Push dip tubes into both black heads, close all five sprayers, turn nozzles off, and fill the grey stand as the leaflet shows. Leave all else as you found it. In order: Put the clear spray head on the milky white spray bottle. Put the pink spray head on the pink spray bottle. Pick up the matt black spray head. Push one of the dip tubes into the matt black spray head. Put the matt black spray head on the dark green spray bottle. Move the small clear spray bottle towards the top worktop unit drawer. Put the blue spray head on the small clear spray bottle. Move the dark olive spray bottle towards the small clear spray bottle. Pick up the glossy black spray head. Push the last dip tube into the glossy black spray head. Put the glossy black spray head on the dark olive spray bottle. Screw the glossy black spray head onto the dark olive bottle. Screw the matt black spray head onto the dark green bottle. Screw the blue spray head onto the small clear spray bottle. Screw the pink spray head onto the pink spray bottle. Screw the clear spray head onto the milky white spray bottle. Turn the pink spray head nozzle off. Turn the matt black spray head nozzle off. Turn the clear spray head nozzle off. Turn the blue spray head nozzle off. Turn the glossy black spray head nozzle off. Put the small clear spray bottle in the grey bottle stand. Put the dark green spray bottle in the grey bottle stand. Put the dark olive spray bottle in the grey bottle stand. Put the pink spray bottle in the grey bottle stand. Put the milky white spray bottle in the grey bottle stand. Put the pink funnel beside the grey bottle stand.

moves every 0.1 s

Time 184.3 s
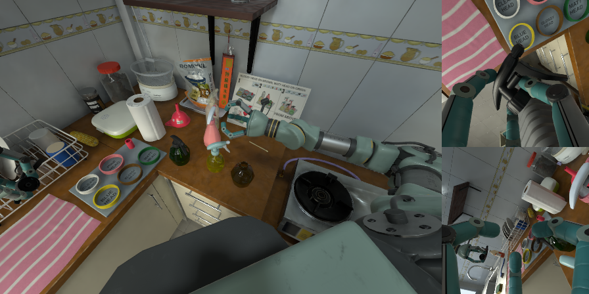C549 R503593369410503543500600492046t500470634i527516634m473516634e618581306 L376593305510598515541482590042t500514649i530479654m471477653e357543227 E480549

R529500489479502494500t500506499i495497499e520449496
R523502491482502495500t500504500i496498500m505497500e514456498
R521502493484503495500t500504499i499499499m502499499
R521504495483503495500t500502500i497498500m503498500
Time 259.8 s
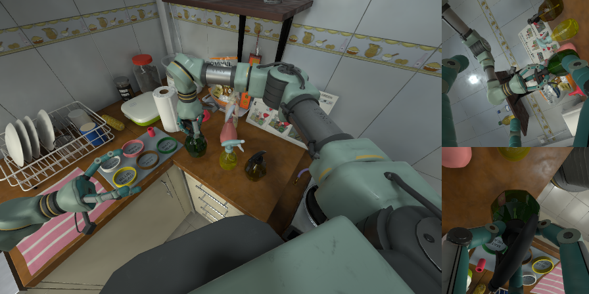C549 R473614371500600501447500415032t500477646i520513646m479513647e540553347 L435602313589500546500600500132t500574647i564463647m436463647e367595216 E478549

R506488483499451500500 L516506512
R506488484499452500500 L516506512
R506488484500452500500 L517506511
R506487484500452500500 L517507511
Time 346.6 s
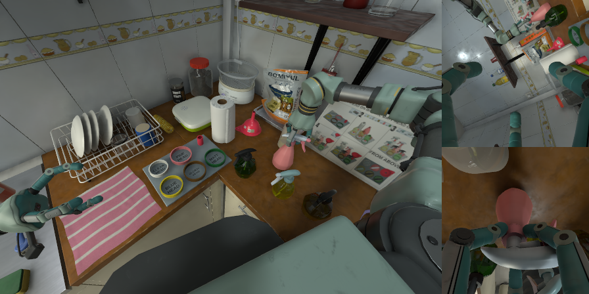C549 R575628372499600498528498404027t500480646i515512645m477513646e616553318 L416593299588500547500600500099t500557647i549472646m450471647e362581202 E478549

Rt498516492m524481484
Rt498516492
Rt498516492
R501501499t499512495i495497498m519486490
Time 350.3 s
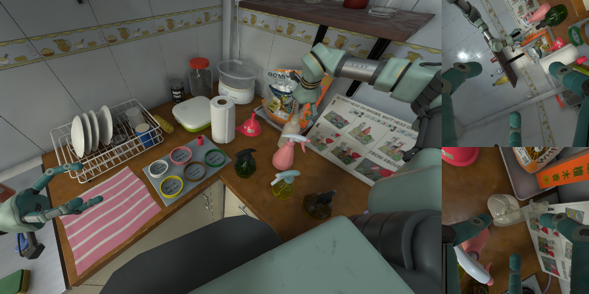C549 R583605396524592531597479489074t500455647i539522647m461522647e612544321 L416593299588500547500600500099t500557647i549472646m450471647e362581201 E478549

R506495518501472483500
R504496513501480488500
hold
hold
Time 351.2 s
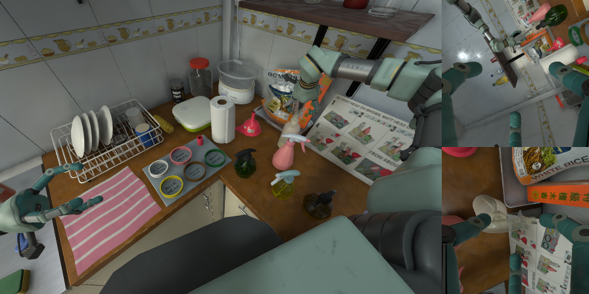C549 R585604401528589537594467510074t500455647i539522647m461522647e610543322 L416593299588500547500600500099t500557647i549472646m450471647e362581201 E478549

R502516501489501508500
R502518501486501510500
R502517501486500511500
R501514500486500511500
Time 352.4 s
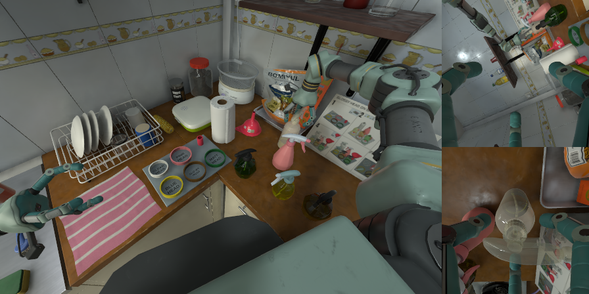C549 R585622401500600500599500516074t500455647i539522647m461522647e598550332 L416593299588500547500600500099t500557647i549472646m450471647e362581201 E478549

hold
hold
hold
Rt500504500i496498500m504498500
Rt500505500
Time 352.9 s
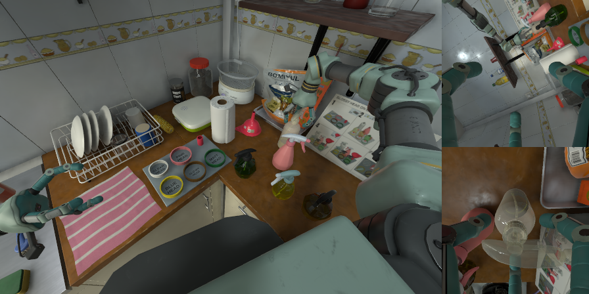C549 R585623401500600500599500515074t500455647i539522647m461522647e598550332 L416593299588500547500600500099t500557647i549472646m450471647e362581201 E478549

Rt500505500i496498500m504497500
Rt500505500i496497500m504497500
Rt500505500i496497500m505497500
Rt500505500i496497500m505498500
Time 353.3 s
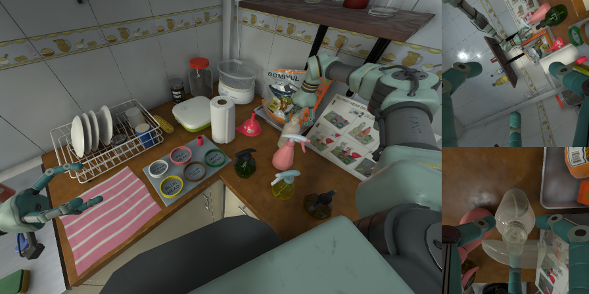C549 R585623401500600500599500515060t500463647i533519647m467519647e598550332 L416593299588500547500600500099t500557647i549472646m450471647e362581201 E478549

Rt500505500i495498500m505498500
Rt500505500i495498500m505497500
Rt500505500i495498500m505497500
Rt500505500i496497500m505497500
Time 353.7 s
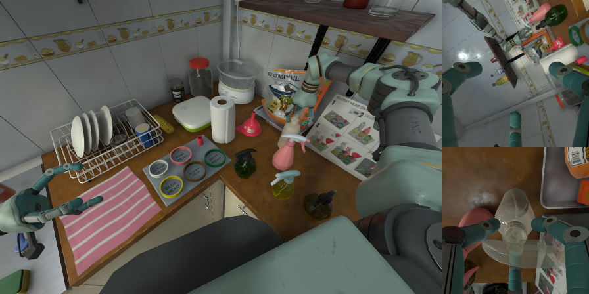C549 R585623401500600500599500515047t500469647i528516647m473516647e598550332 L416593299588500547500600500099t500557647i549472646m450471647e362581201 E478549

Rt500505500i496497500m505497500
Rt500505500i496497500m505497500
Rt500505500i495498500m505497500
Rt500505500i495498500m505497500
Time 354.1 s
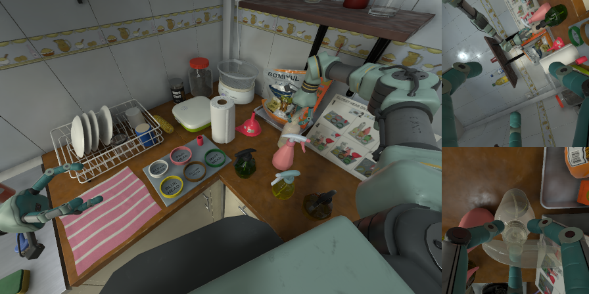C549 R585623401500600500599500515035t500475647i523513647m478512647e598550332 L416593299588500547500600500099t500557647i549472646m450471647e362581201 E478549

Rt500501500i495498500m505497500
Rt500499500i496497500m501499500
Rt500505498i495497498m506496497
Rt500513495i488493494m514492493
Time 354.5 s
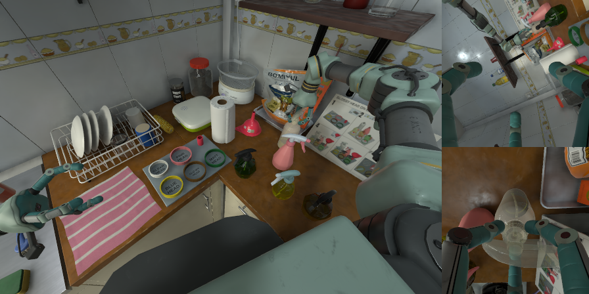C549 R585623401500600500599500515031t500475647i520511647m480511647e598550332 L416593299588500547500600500099t500557647i549472646m450471647e362581201 E478549

Rt500515494i485492492m517491491
hold
Ri486491492
hold
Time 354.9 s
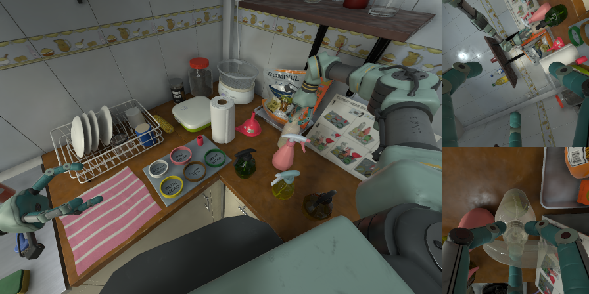C549 R585623401500600500599500515029t500478646i519512646m481511647e598550332 L416593299588500547500600500099t500557647i549472646m450471647e362581201 E478549

hold
hold
hold
hold
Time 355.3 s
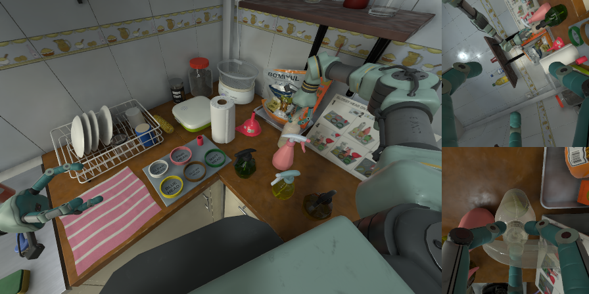C549 R585623401500600500599500515029t500478646i519511646m481511646e598550332 L416593299588500547500600500099t500557647i549472646m450471647e362581201 E478549

R500500498m515490493
R500501499
R500503498
R500504499500504500500t500514494i485490492m516489491
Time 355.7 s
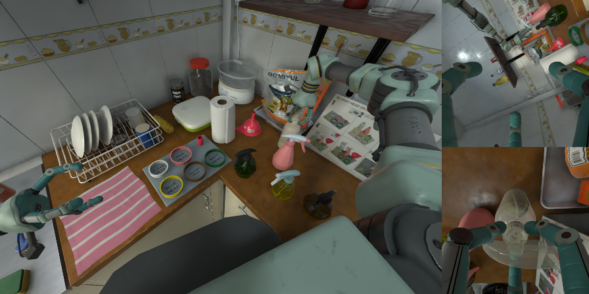C549 R585623401500600500599500515029t500478646i519511646m481511647e598551333 L416593299588500547500600500099t500557647i549472646m450471647e362581201 E478549

R500504499500522500500t500515493i483489491m518488490
R500504499500542500500t500517492i481488489m520487488
R501504499500558500500t500518492i479488488m520486488
R501504499499565500500
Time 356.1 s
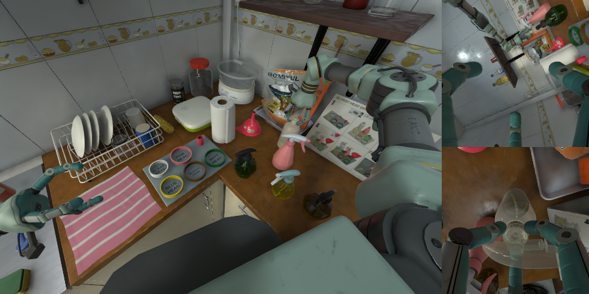C549 R585623401500600501598500478028t500478646i520511646m482511646e598551333 L416594299588500547500600500099t500557647i549472646m450471647e362581202 E478549

R502504499499567500500m519486489
R502504499499568500500
R502504499500568499500
R502504498500568499500e498502502
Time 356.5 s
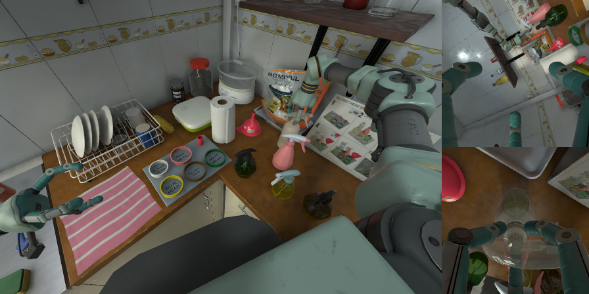C549 R585624402500600500555500416028t500478646i519511646m482511646e598552333 L416594299588500547500600500099t500557647i549472646m450471647e362581202 E478549

R502504498500568499500
R502503498500568500500
R502504498500568500500
R502504498499568500500
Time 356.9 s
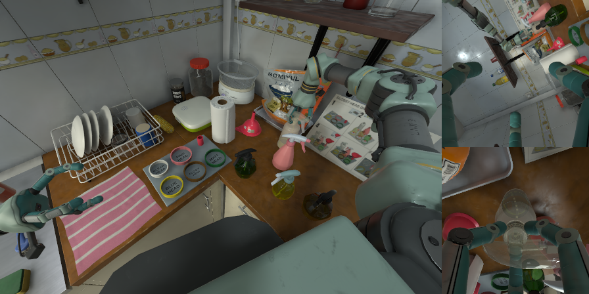C549 R585624401500600501480501402028t500478646i519511646m482511646e599553333 L416594299588500547500600500099t500557647i549472646m450471647e362581202 E478549

R502504498499568500500
R502504498499568500500
R502504498500568500500
R502504498500568500500
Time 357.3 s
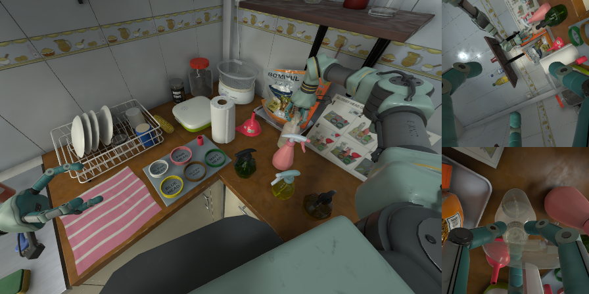C549 R585624402500600500417500444028t500478646i519511646m482511646e598554333 L416594299588500547500600500099t500557647i549472646m450471647e362581202 E478549

R502504497500568500500m518485489
R502504497499568500500
R502504497499568500500
R501504498500568500500
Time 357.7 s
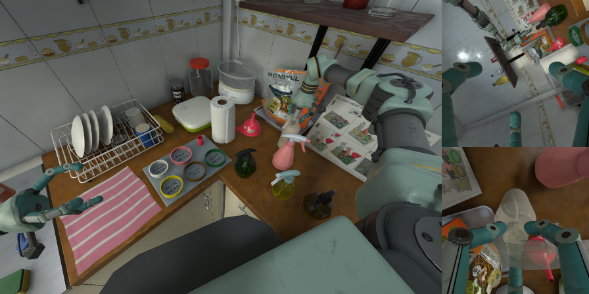C549 R585624401500600500402500519028t500478646i519511646m482510646e599555333 L416594299588500547500600500099t500557647i549472646m450471647e362581202 E478549

R500503498500568500500
R500503498500568500500
R500503498500568500500
R500503499500564500500e496503503
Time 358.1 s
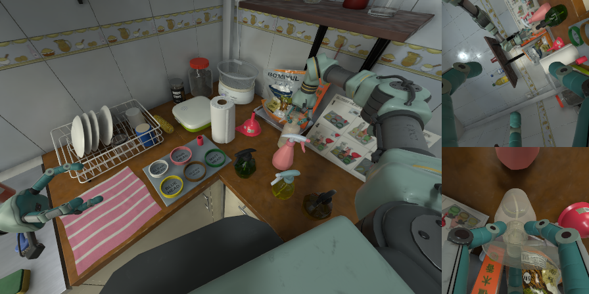C549 R585624401500600500443500582028t500478646i519511646m482510646e599557332 L416594299588500547500600500099t500557647i549472646m450471647e362581202 E478549

R501500499500546500500
R501496499
R501491499
R500485498500503501500t500515493i483490491m516488491
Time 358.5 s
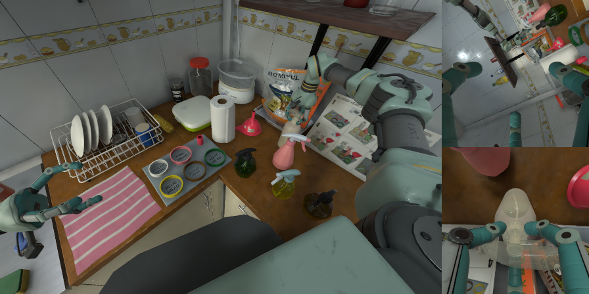C549 R585623401501600500479500598028t500478646i519511646m481510646e599555332 L416593299588500547500600500099t500557647i549472646m450471647e362581202 E478549

R500478498t500514495i486491493m514489493
R500475497t500516493i484489491m517488490
R499479498t500514494i486490493m515489492
R499487498t500516493i484489491m517488490
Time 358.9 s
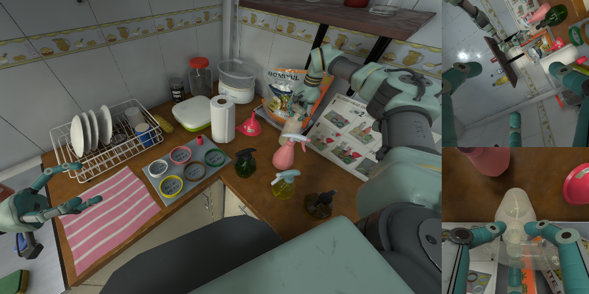C549 R585616401500600500481500598028t500477646i519511646m480510647e599552331 L416593299588500547500600500099t500557647i549472646m450471647e362580201 E478549

Rt500518492i482488490m520487489
Ri481487489m521487488
hold
hold
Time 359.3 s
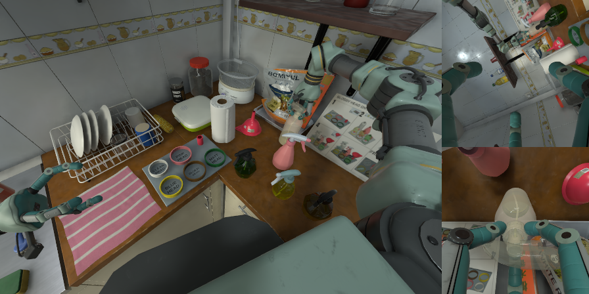C549 R585615401500600500481500598028t500478646i519511646m481510646e599552331 L416593299588500547500600500099t500557647i549472646m450471647e362581201 E478549

R489497499 L504501501t500504500i503498500m497498500
R477497501 L508504505t500510500i509495500m492495500
R467498502 L512506508t500509500i508495500
R465498503 L512506509
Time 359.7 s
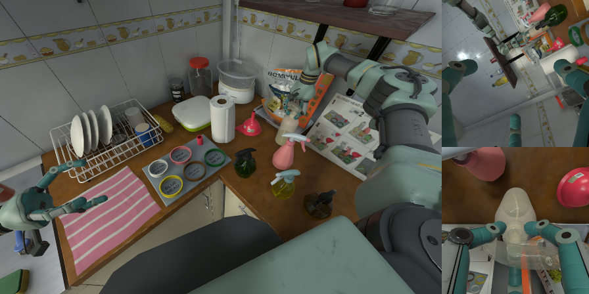C549 R579615402500600500481500598028t500478646i519511646m481510646e597552333 L418594300588500547500600500114t500566647i556468647m444468647e362583203 E478549

R465498503 L512506509
R465498502 L513506509
R466498502 L513506508
R467497502 L513506508
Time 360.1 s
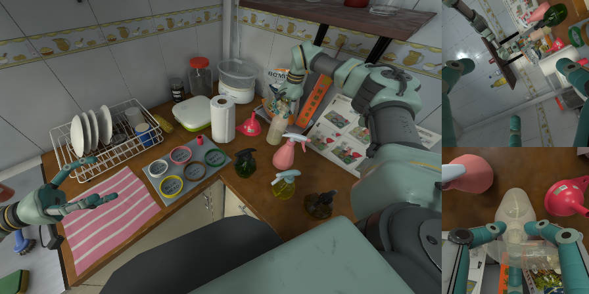C549 R568615403500600500481500598028t500478646i519511646m481510646e592552336 L423596304588500547500600500117t500567647i558467646m442467647e363586206 E478549

R469492502 L513506508
R473487500500498500500 L513506509
R475479494500486500500t500518491i482486489 L513506509
R475474487500471500500 L513506509
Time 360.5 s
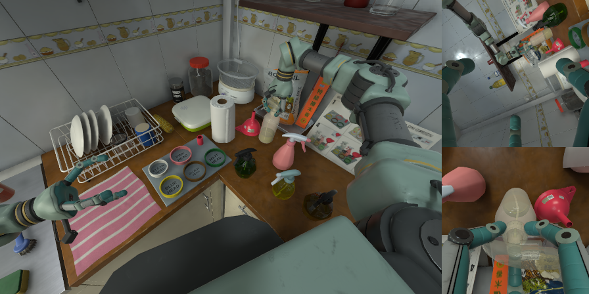C549 R558612403500600500477500597028t500478646i519511646m481510646e587551339 L427599307588500547500600500117t500567647i558467646m442467647e365590210 E478549

R474470481501459500500 L513506509
R473470477500453500500 L513506508
R473471477500451500500 L513506509
R472472477499450500500 L513506509
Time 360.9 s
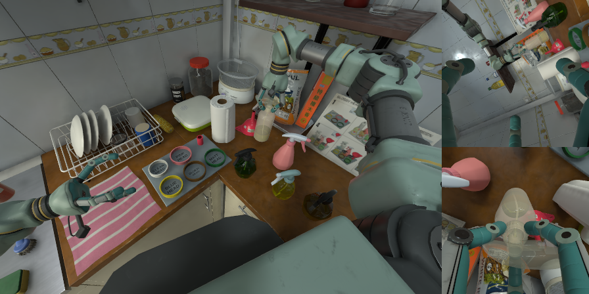C549 R549603397500600500432500574028t500478646i519511646m481510646e588545338 L432601311588500547500600500117t500567647i558467646m442467647e366593214 E478549

R472472477500450500500 L512506509
R472472477500450500500 L512506509
R472472476500450500500 L513506509
R472471476499450500500 L513506509
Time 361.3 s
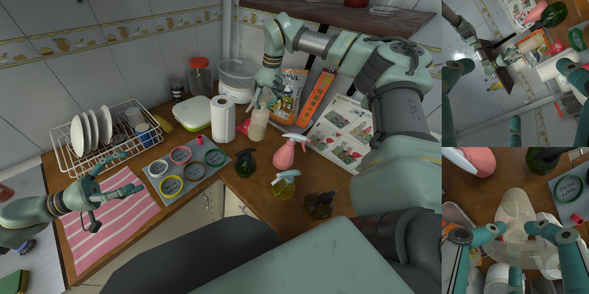C549 R539594390500600501403500524028t500478646i519511646m481510646e587539337 L436604314589500547500600500117t500567647i558467646m442467647e368596218 E478549

R472471476499450500500 L513505509
R472471477499450500500 L513506509
R472473477500450500500 L513506509
R471474476500450500500 L513506509
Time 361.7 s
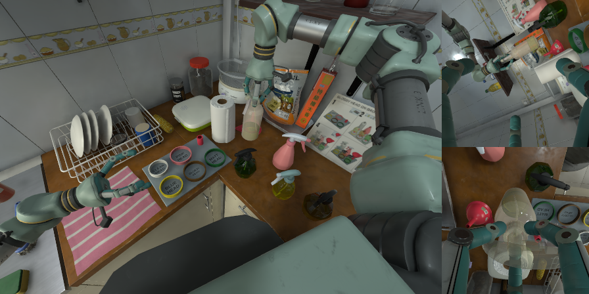C549 R530585383500600500406500466028t500478646i519511646m481510646e584532337 L440606318588500547500600500117t500567647i558467646m442467647e370599222 E478549

R470477475500450500500 L513506509
R469479474500450500500 L513506509
R468483473499450500500 L513506509
R467487473499449500500 L513505509
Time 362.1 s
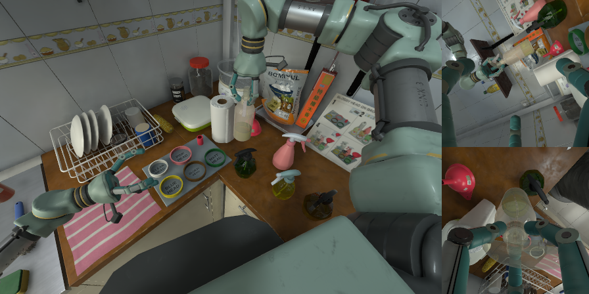C549 R519579375500600500441500420028t500478646i519511646m481510646e579526338 L444609321588500547500600500117t500567647i558467646m442467647e372602226 E478549

R466492472499449500500 L513506508
R466496472500450500500 L513506509
R466499472500450501500 L513506509
R466501472500450501500 L513505509
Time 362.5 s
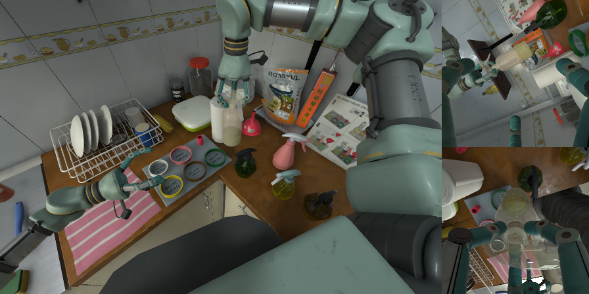C549 R509577367501600500488500401028t500478646i519511646m481510646e573523339 L448611324588500547500600500117t500567647i558467646m442467647e375604230 E478549

R466503472500450500500 L513506509
R466505472500450500500e472494505 L513506509
R466506472500450500500 L513506509
R466506472500450500500 L513505509
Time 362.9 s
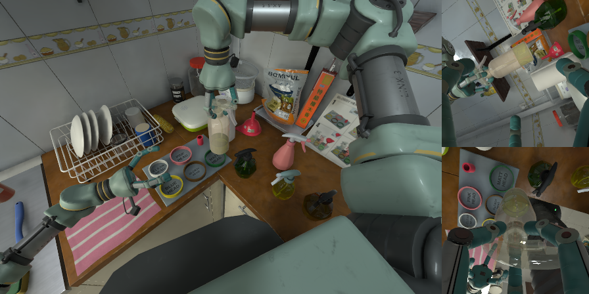C549 R496580357501600500552500415028t500478646i519511646m481510646e564521340 L453614328588500547500600500117t500567647i558467646m442467647e377607234 E478549

R466506472500450500500 L514506509
R467506472499450501500 L514506509
R467506472499450501500 L514506509
R469505473499453501500 L513505508
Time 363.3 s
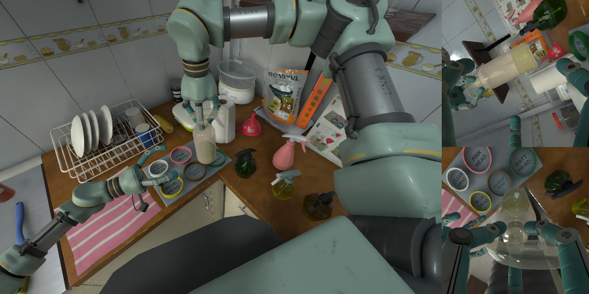C549 R484583348500600500591500458028t500478646i519511646m481510646e554520341 L458616332588500547500600500117t500567647i558467646m442467647e381609238 E478549

R478503481500466500500 L509503506
R488500489
hold
R501498498 L502499499
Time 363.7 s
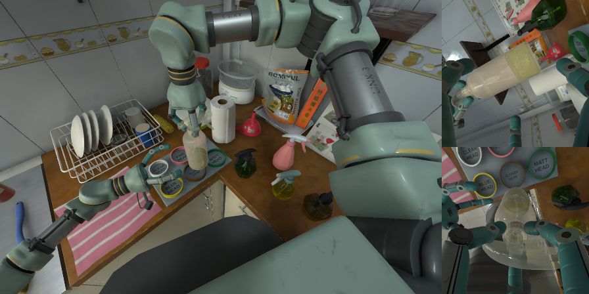C549 R478584343501600500599499486028t500478646i519511646m481510646e549520342 L460618333588500547500600500117t500567647i558467646m442467647e382610240 E478549

R502498499
hold
hold
hold
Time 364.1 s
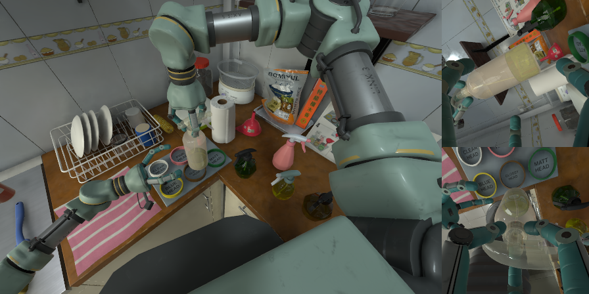C549 R478584343500600500599500486028t500478646i519511646m481510646e549520342 L460618333588500547500600500117t500567647i558467646m442467647e382610240 E478549

hold
R502499499
hold
hold
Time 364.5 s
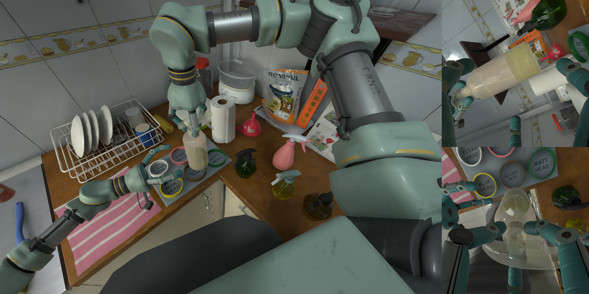C549 R479584343500600500599499486028t500478646i519511646m481510646e549520342 L460618333588500547500600500117t500567647i558467646m442467647e382610240 E478549

R501498499
hold
hold
Ri482486490 L516499508e511507513
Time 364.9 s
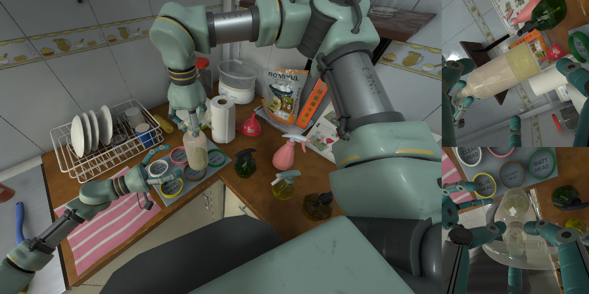C549 R479584343501600500599499486028t500478646i519511646m481510646e549520342 L460618333588500547500600500117t500567647i558467646m442467647e382610240 E478549

L530499516
L541499521
L540499521500500500500
L535499517
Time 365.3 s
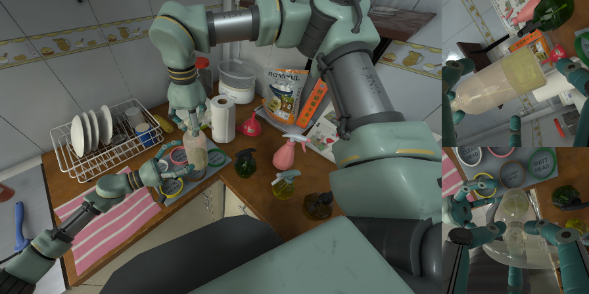C549 R479584343501600500599499486028t500478646i520511646m482510646e549520342 L470618339589500546500600500118t500567647i558467646m442467647e388613248 E478549

L528498513
L517498507
L508498503
hold
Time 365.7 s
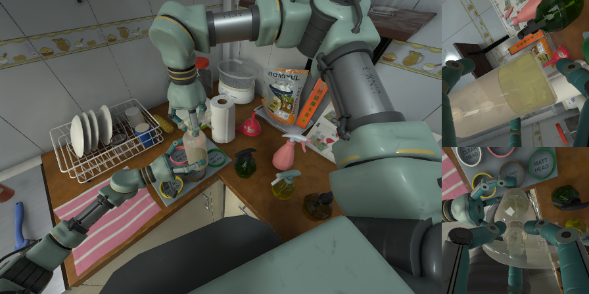C549 R479584343500600500599500486028t500478646i520511646m482510646e549520341 L477618343589500546500600500118t500567647i558467646m442467647e392613253 E478549

hold
hold
Lt500494500i496502500m503502500
R501498499 Lt500493500i495503500m504502500
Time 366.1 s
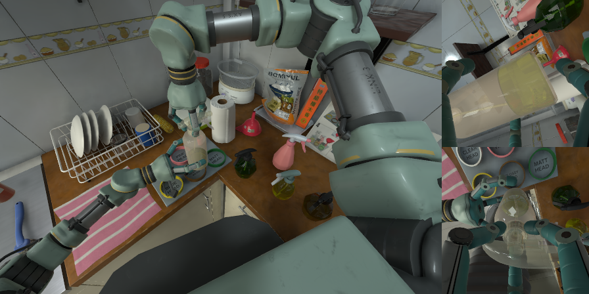C549 R479584343500600500599500486028t500478646i520511646m482510646e549520341 L477618343589500547500600500116t500566647i557467646m443467647e392613253 E478549

Lt500495500m504502500
Li495503500m504502500
Li495503500m504502500
Lt500499500i495503500m504503500
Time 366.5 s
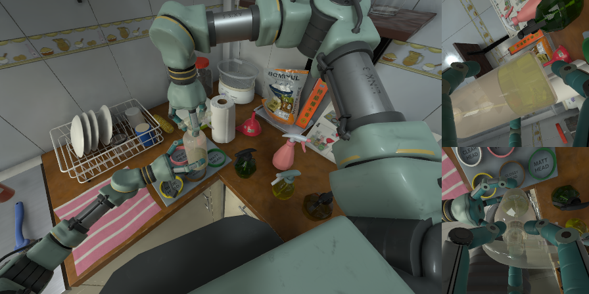C549 R479584343500600500599500486028t500478646i520511646m482510646e549520341 L477618343589500547500600500105t500561647i552470646m447469647e392613253 E478549

Lt500497500i495503500m504503500
Ri481486489m519486488 Lt500496500i495503500m504503500
Lt500496500i495503500m505502500
Lt500497500i495503500m505502500
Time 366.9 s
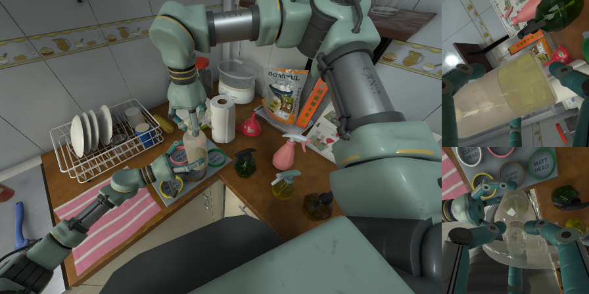C549 R479584343500600500599500486028t500478646i520511646m482510646e549520341 L477618343589500547500600500093t500557647i545474646m453473647e392613253 E478549

Lt500497500i496503500m505502500
Lt500496500i496503500m504503500
Lt500496500i496503500m504503500
Lt500496500i499500500m504503500
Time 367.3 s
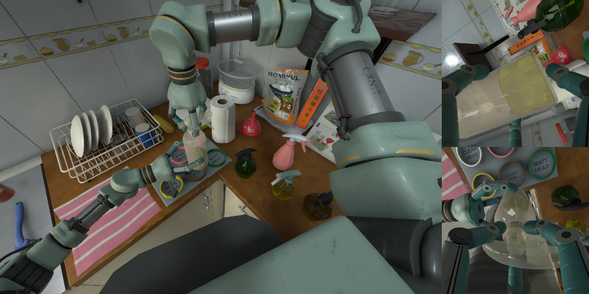C549 R479584343500600500599500486028t500478646i520511646m482510646e549520341 L477618343589500547500600500084t500553647i541477646m457475647e392613253 E478549

Lt500495500i500499500m500499500
Lt500495500m500499500
Li493504500m507504500
Lt500486498i480512496m521512496
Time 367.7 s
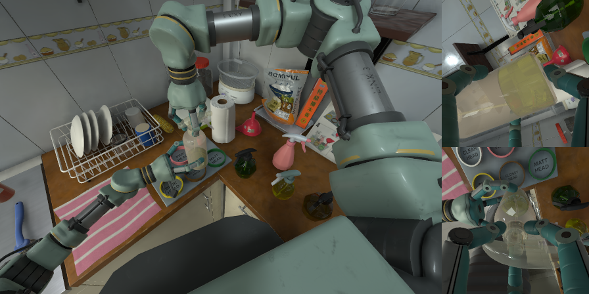C549 R479583343500600500599500486028t500478646i520511646m482510646e549520341 L477618343589500547500600500082t500549647i542476647m458475647e392613253 E478549

Lt500477495i468518490m532519490
Lt500474494i466519488m534519488
Li467517488
hold
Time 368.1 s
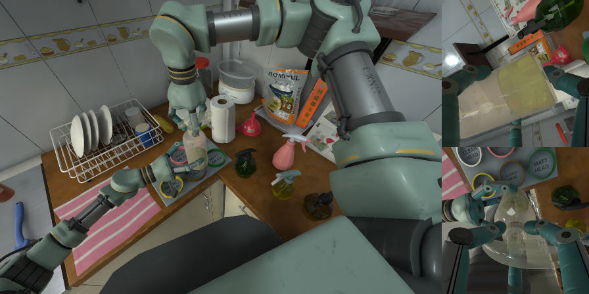C549 R479583343500600500599500486028t500478646i520511646m482510646e549520341 L477618343588500547500600500077t500548646i540478646m460478646e392613253 E478549

hold
Li467517488
hold
hold
R501499499500518500500t500524488i475483484m525482483
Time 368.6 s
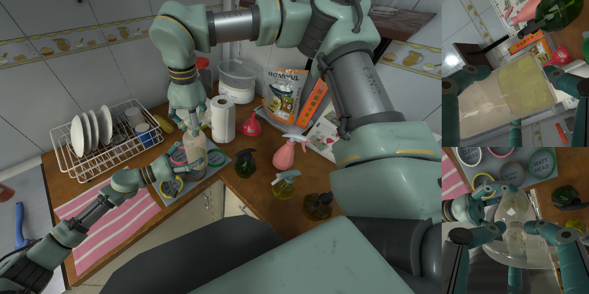C549 R479583343500600500599500486028t500478646i520511646m482510646e549520341 L477618343588500547500600500077t500548646i540478646m460478646e392613253 E478549

R501499499500538500500t500525487i473482482m527481481
R501499499501553500500
R501499499501558500500
R500499498501559500500
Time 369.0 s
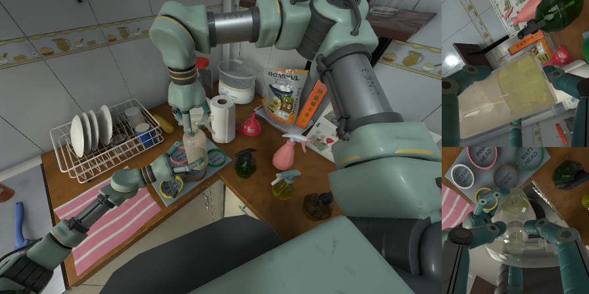C549 R479584343500600500580500440027t500478646i520510646m483510646e549521342 L478618343589500546500600500077t500548646i539478646m459478647e392613254 E478549

R500498498500556500500
R501498498500540500500 Li467516488m534516488
hold
R501499498500508500500i472484481m525481481
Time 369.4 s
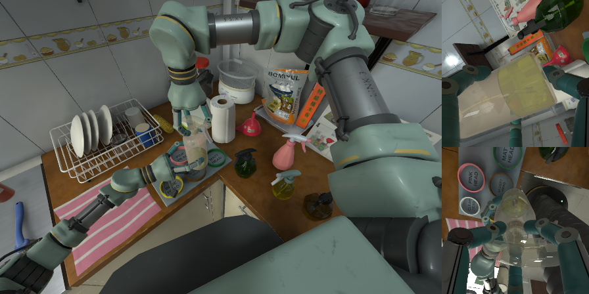C549 R479584343500600500541500409027t500478646i520510646m483510646e549523343 L478618343589500546500600500076t500547646i539478646m460477647e392613254 E478549

hold
hold
hold
Lt500487498i482509496m518509496
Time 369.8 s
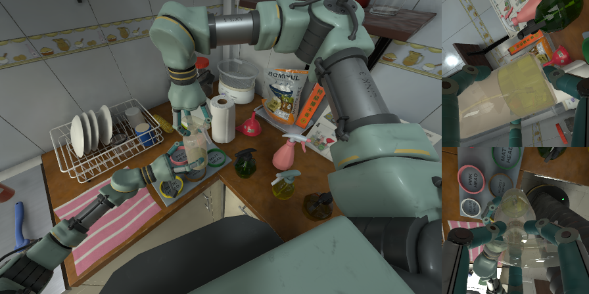C549 R479584343500600500539500408027t500478646i520510646m483510646e549523343 L478618343589500546500600500076t500547646i539478646m460477647e392613254 E478549

Lt500499500i500500501m500500501
R501498499 Lt500501500i501499500m499499500
Lt500502500i502499500m498499500
Lt500503500i502498500m498498500
